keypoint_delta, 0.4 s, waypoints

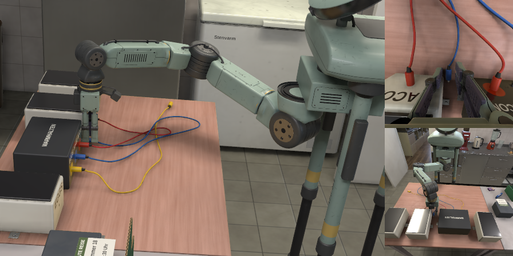R -230 827 1487, 0 100 0, 8 0 -100, 28. Base. Camera 857, 4 47 88, 100 -8 0

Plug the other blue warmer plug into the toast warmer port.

R500510500502501472497501528 B501500500
